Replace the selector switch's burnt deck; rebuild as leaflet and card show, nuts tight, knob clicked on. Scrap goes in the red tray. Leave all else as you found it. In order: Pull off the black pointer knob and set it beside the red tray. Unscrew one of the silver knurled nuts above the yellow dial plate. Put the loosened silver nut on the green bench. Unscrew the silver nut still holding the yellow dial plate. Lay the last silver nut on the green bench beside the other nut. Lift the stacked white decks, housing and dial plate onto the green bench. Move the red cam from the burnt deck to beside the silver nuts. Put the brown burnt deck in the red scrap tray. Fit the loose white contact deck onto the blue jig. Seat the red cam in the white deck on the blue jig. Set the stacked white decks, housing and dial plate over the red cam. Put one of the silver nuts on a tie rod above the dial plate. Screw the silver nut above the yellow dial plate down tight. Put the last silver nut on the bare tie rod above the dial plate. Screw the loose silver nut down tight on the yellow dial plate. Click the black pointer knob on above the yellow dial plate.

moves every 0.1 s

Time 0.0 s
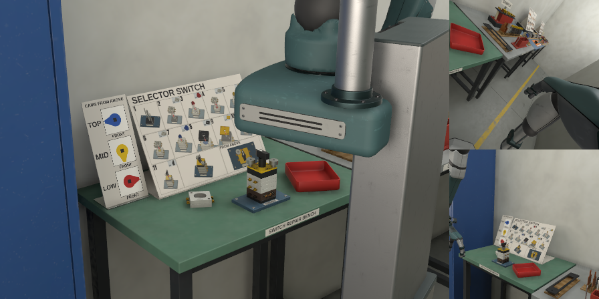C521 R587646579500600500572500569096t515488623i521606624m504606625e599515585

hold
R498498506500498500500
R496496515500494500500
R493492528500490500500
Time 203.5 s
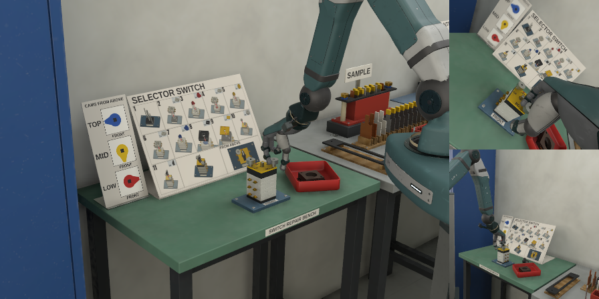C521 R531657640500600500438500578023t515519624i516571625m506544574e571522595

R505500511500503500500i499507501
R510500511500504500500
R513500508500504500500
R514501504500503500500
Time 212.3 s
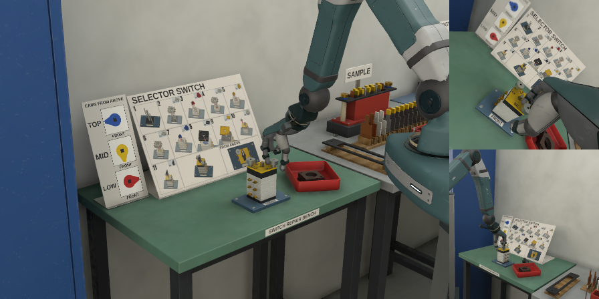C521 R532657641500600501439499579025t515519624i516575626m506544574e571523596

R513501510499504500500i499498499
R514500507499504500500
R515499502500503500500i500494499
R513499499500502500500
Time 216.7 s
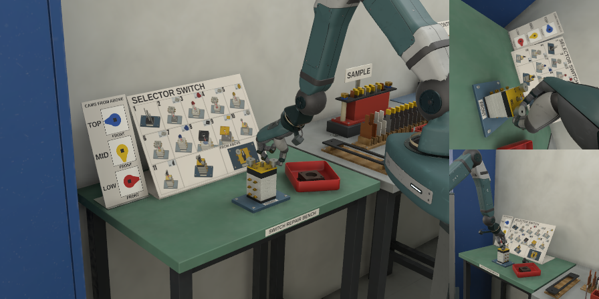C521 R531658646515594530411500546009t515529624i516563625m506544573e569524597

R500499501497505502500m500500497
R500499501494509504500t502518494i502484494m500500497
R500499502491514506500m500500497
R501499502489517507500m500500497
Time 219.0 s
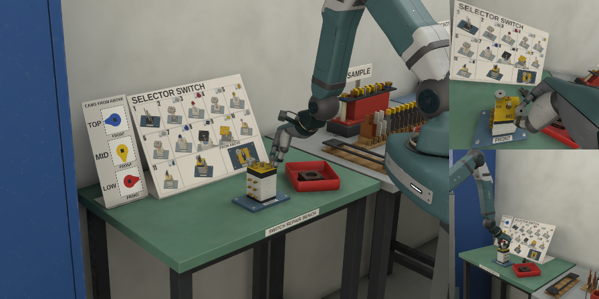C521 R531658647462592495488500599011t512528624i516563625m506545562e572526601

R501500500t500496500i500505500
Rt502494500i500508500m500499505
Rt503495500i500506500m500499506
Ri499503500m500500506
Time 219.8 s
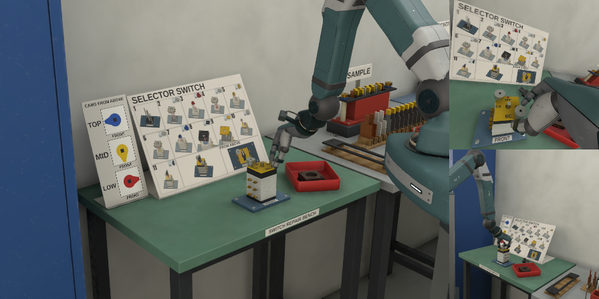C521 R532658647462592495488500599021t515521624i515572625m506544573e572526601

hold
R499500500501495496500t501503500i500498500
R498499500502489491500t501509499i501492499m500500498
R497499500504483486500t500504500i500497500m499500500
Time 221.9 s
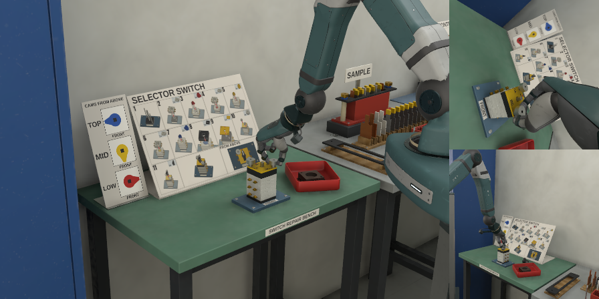C521 R531658646515595526413500549008t514530624i516562625m506544571e569524597

R501499502491514506500m500500497
R501499503489517507500m500500497
R502498503489519509500t505521494m500500497
R502498503490519509500
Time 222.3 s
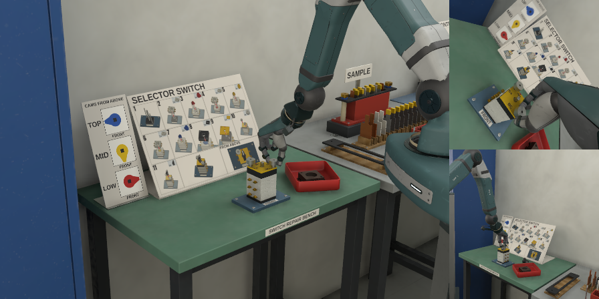C521 R531658646508599509428499570008t512529624i515562625m506544568e570524597

R503499503491519510500m500500497
R503499502491519510500
R503499502492519511500t508521493m500500497
R504500502493519511500
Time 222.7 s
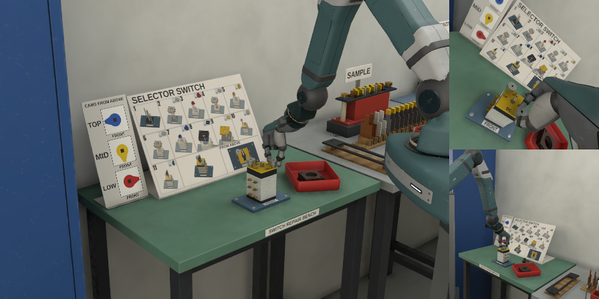C521 R531658647493600496450499587008t510529624i515562625m506544564e571524598

R504500501494519512500
R504500501494519513500t510521493m500501499
R504500501495519513500
R504500500496517513500
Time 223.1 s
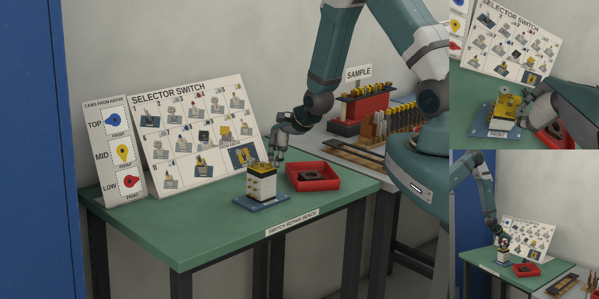C521 R531658647472596493475500597009t510530624i515562625m506545563e572525600

R504500500497514511500
R503500500498510508500t512521493
R502500501499506505500
R502500501
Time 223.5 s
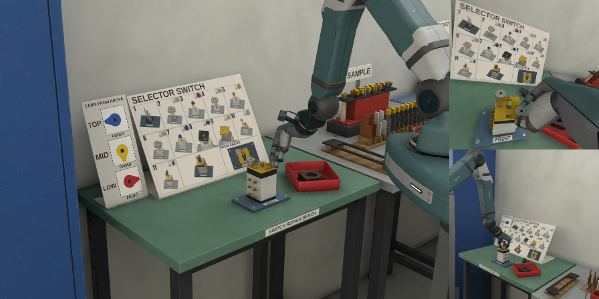C521 R531658647462592495487500599009t511530624i515563625m506545563e572526601

hold
hold
hold
Rt513521493
R502500501
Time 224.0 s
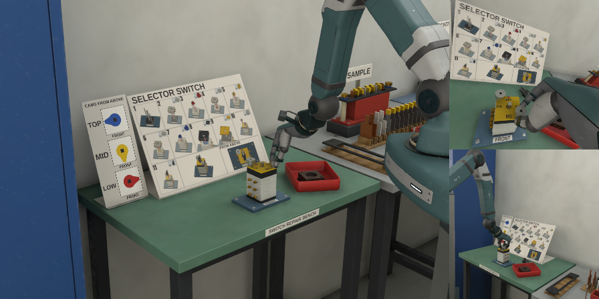C521 R531658647462592495487500599009t511530624i515563625m506545563e572526601

hold
R502500501
hold
hold
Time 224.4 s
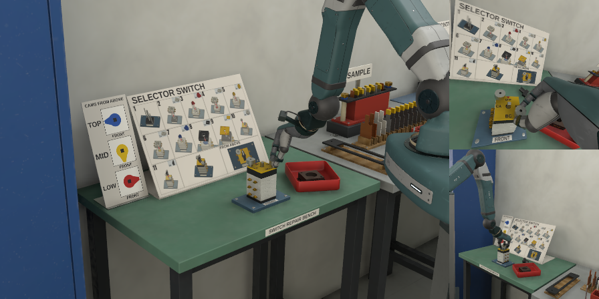C521 R532658647462592495487500599009t513530624i515563625m506545563e572526601

Rt506511497i501491497
Rt499500500i500499500
Rt500498500i500502500
Rt500496500i500504500
Rt502492500i500508500m500500502
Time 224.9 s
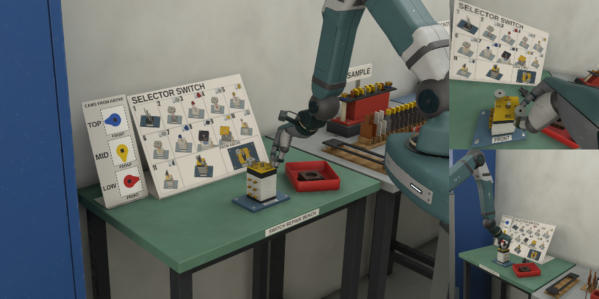C521 R532658647462592495488500599013t512527624i515565626m506545563e572526601

Rt503493500i500508500m500499506
Rt502497500i500504500m500498508
Rm500499507
Rt501501500m500500505
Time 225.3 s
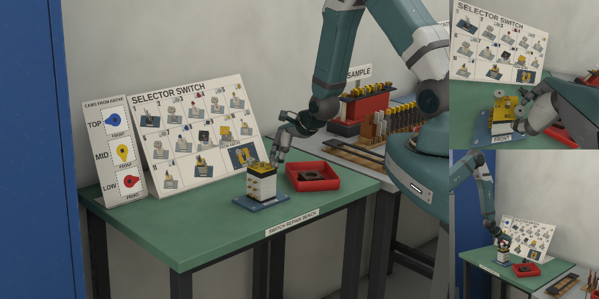C521 R532658647462592495488500599021t514521624i515572626m506543571e572526601

hold
hold
Rm500500501
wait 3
R499490500t500501500i500499500
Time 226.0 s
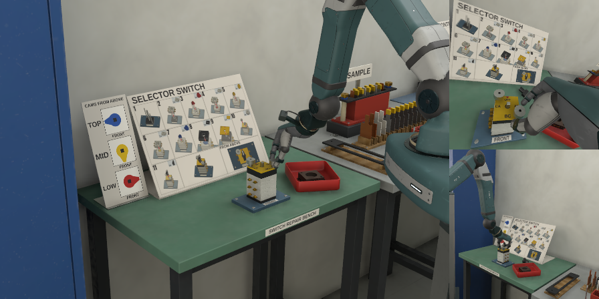C521 R532658647462592495488500599021t515522624i515572626m506543574e572526601

R499482502
R495482515500503502500
R491489530500505503500
R487501541500507504500
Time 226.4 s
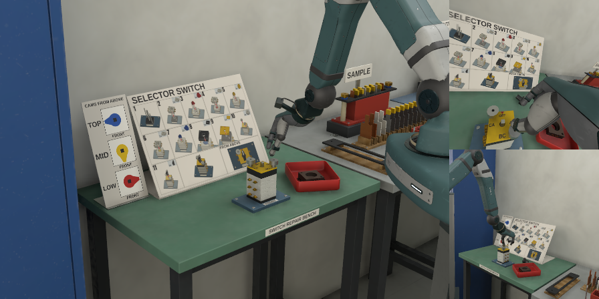C521 R529651655459591497493500600020t515523624i515571626m506543574e575523599

R486511545500508505500
R487516547500508506500
R487518547500508506500
R488523545500507505500
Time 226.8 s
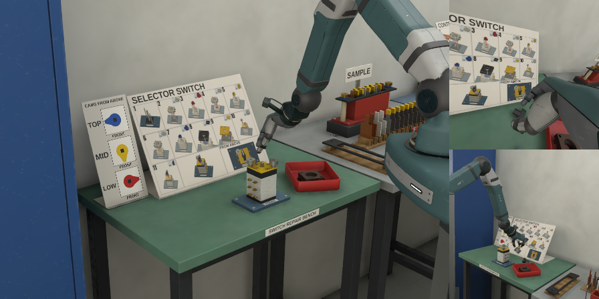C521 R523658675452588502504500600020t515523624i515571626m506543574e571534609

R489528541501506505500
R492533531501505504500
R495536521
R498531511501502501500
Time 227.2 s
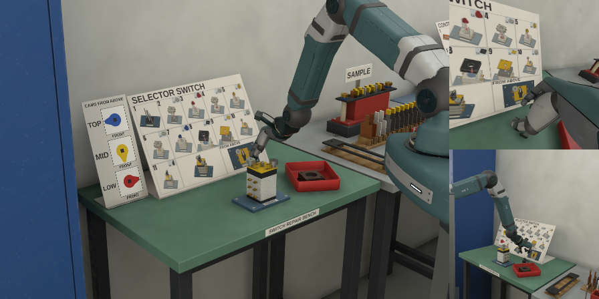C521 R519672687448585504509501600020t515523624i515571626m506543574e568550618

R501522504
R502511501
R501503500500500500500
hold
hold
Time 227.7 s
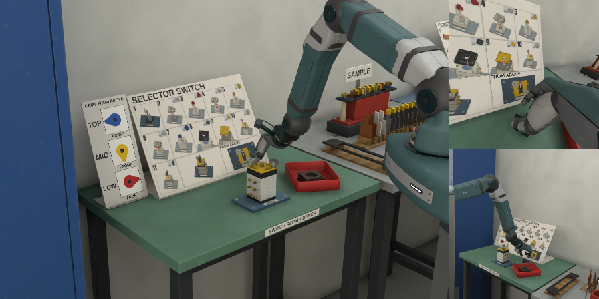C521 R519676687448585505510500600020t515523624i515571626m506543574e567555621

R501506499
R501511499
R500513499
R500513500
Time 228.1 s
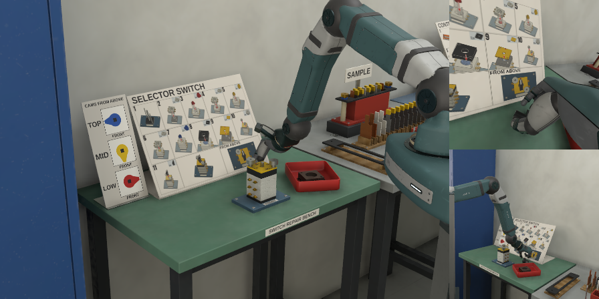C521 R520680687448585505510500600020t515523624i515571626m506543574e566558621

R500512500
R500510500
R501507500
R501502500
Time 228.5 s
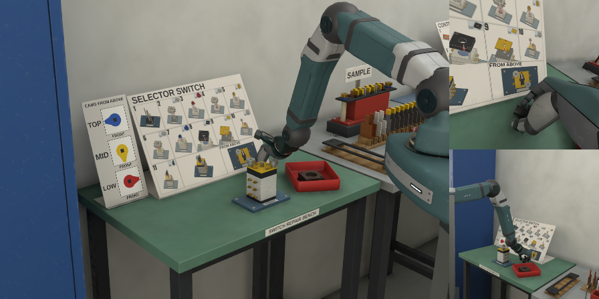C521 R520684687448585505510500600020t515523624i515571626m506543574e566562623

hold
Rt500505500i500493500
Rt500512500i500487500
hold
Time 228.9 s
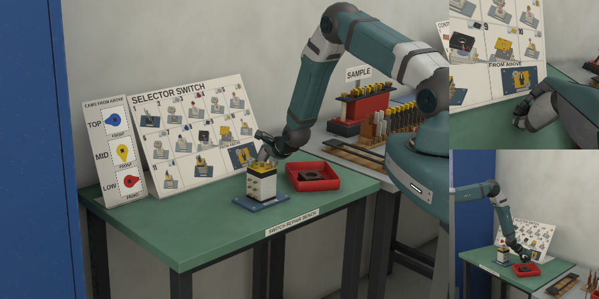C521 R520684687448585505510500600009t515530625i515563626m506544574e566562623

Rt500504500
Rt500501499i501495498
Rt500505498i501492497m500500498
Rt501511496i502489496m500500497
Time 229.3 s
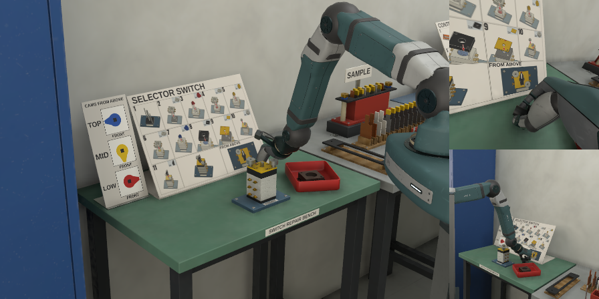C521 R520684687448585505510500600008t515529624i516560625m507544573e566562623

Rm500500497
Rt501512497m500500497
R500496500t501511497m500500497
R500493500m500500497
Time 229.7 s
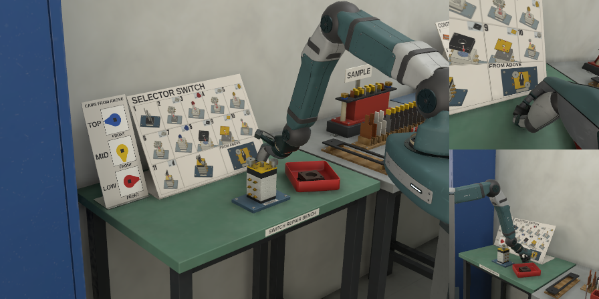C521 R520683687448585505510500600007t515530624i516560625m507544569e566561622

R500492500m500500497
R500492500
Rm500500497
hold
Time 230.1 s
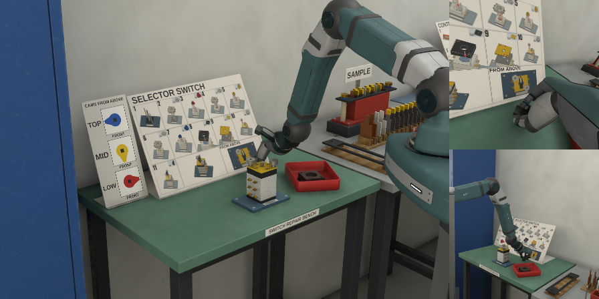C521 R520681687448585505510500600007t515530624i516560625m507544566e566559622

Rm500500497
hold
R500498500
R500490500m500501499
R500481500
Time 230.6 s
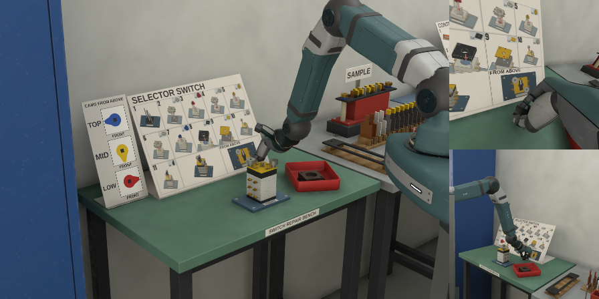C521 R520678687448585505510500600008t515530624i516560625m507545563e567557621

R500468499
R500458499
R498452496502496498500
R495453491506491495500
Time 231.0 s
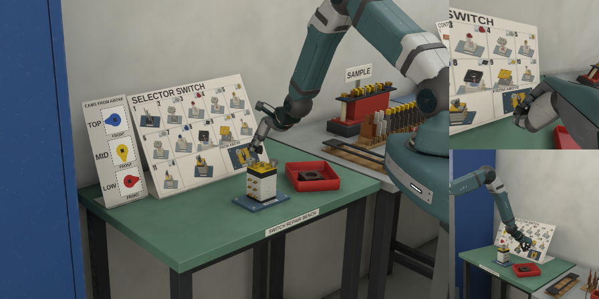C521 R519660686449586506506497600008t515530624i516560625m507545563e569544616

R490464483510484490500
R486478476514478486500
R484490473517476484500
R484497472518475484500
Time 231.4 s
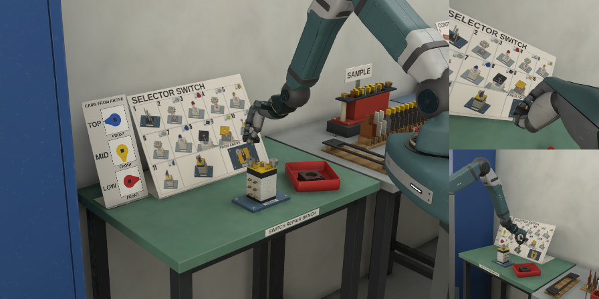C521 R515652677466593512473478594008t515530624i516560625m507545563e569535608

R484500472519476484500
R484501471519476484500
R484502470519476484500
R485502470520477485500
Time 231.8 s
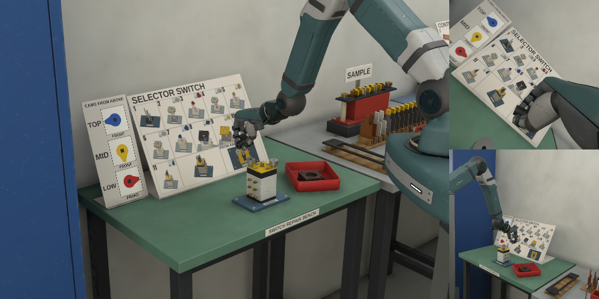C521 R509653666482594529436466569008t515530624i516560625m507545563e564533604

R485501471521477485500
R485502471521478485500
R486502470522478486500
R486503470523478486500
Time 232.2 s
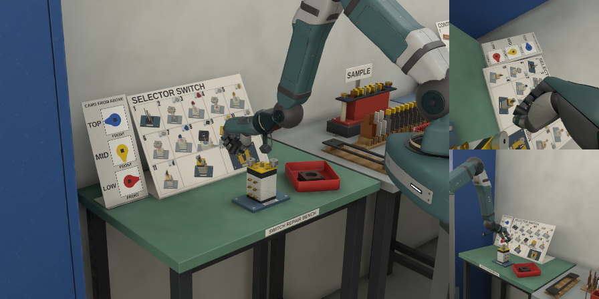C521 R503653654488584554412467532008t515530624i516560625m507545563e559534599

R487503470523479486500
R487503471524480487500
R487503471525480488500
R488506471525481488500
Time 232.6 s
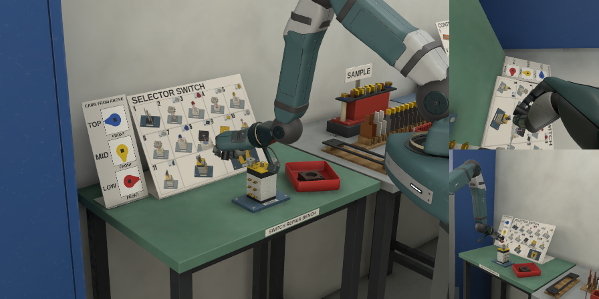C521 R498653643483563576402481494008t515530624i516560625m507545563e552536595

R489516472525482488500
R489526475523484490500
R492538482516489493500
R495547490509494497500
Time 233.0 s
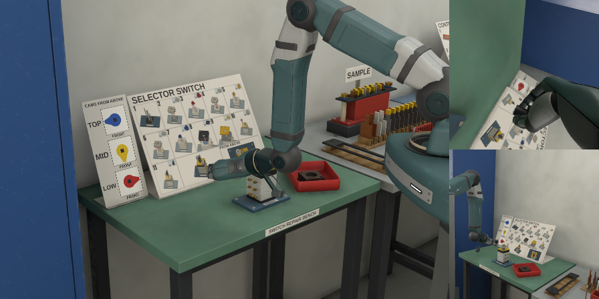C521 R493665635474542587404499472008t515530624i516560625m507545563e542549594

R498548496504497499500
R499542498
R500531499t502511497
R500521499
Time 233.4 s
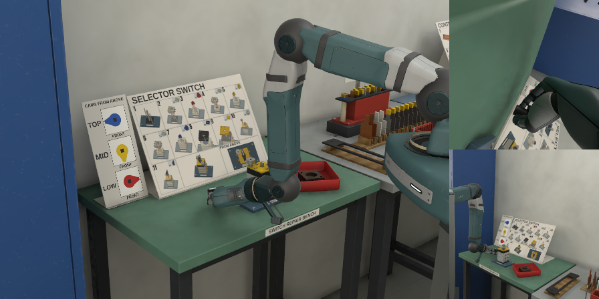C521 R493682634473540588404500471008t516530624i516560625m507545563e536567597

R500513499
R500509499
hold
R500501500
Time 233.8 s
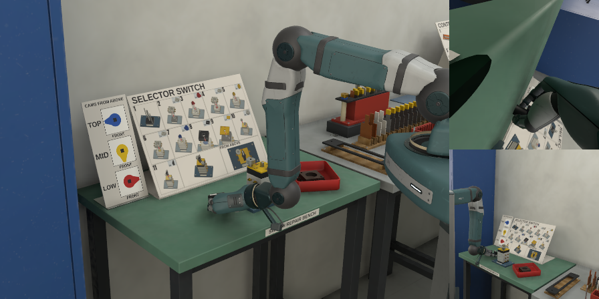C521 R493685634473540587404500471008t516530624i516560625m507545563e536571598

hold
hold
Rt500505499i500495499
Rt501500500i500499500
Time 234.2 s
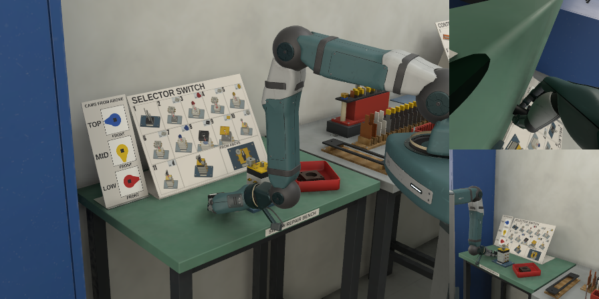C521 R493685634473540587404500471008t516530624i515561626m507545563e536571598

Rt500498500i500502500
Rt500496500i500504500
Rt499493500i500510500m500500502
Rm500500504
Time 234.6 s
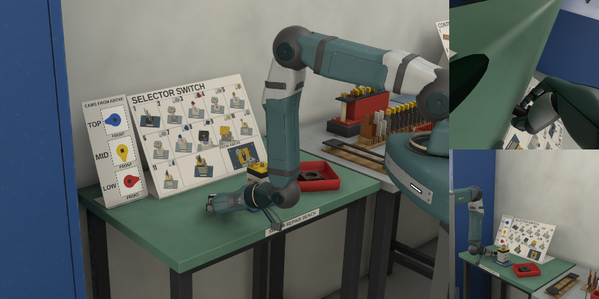C521 R493685634473540587404500471018t516524624i515568626m507545564e536571598

Rt500497500i500505500m500498508
Rm499498508
R501500496t500501500m499500506
R504499490500499500500m500500502
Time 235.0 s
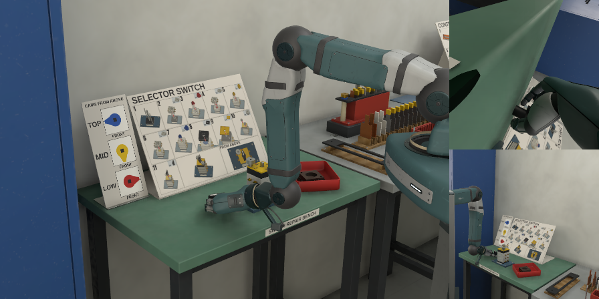C521 R493685633473541587405500470020t516523624i516571626m506543573e536571597

R506499485500498500500m500501502
R506499484500498500500
R504499488500498500500m500500501
R502499494
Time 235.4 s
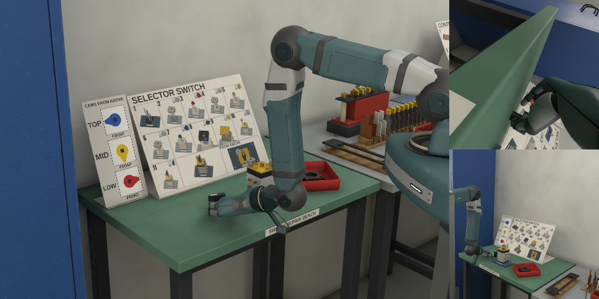C521 R495684627470540586405500467019t516523624i516571626m506544574e534571595

hold
hold
R500493500
R500484500
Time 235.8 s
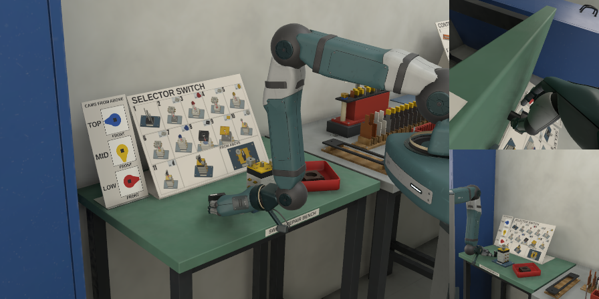C521 R495682627470541586405500467019t516523624i516571626m506543574e534570595

R500475501499500500500
R498470504497501499500
R496472512490505497500
R494478519485508495500
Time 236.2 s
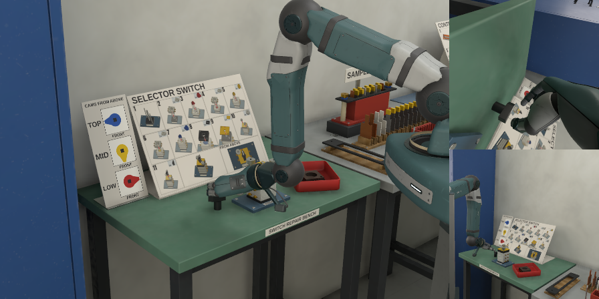C521 R494671630475550583404499472019t516523624i516571626m506543574e538556594

R495490517487507496500
R496501510492504498500
R498505504496502499500
hold
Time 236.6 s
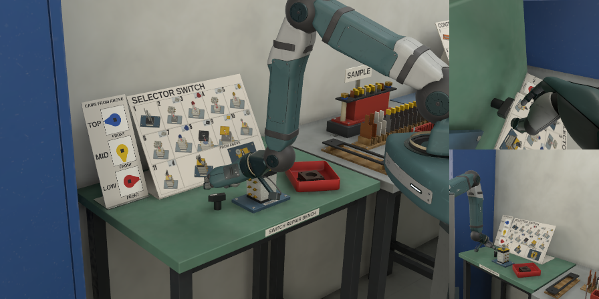C521 R493671634482559579403500477019t516523624i516571626m506543574e542550594

hold
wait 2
Rt499496501i500505501m500500504
Rt499486502i502516502m499504522
Rt500474501i505527500m498527543
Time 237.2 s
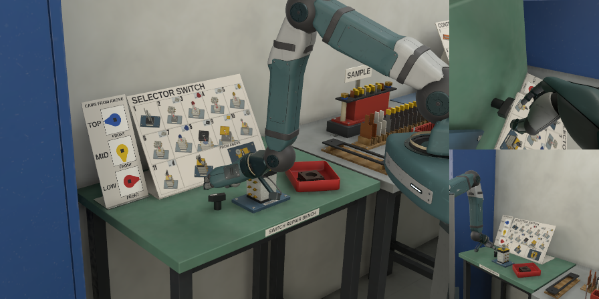C521 R493671634481559579403500477028t515518625i516578627m506543582e542550594

Rt500471498i506527497m499549544
Rt500479497i506518497m501556526
Rm502535507
Rm502518500
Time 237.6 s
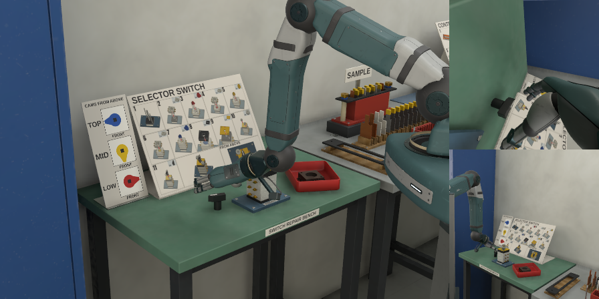C521 R493671634481559579403500477096t515489623i523605624m506600626e542550594

hold
hold
hold
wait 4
R500505501504499501500t500517501i500485501m500488499
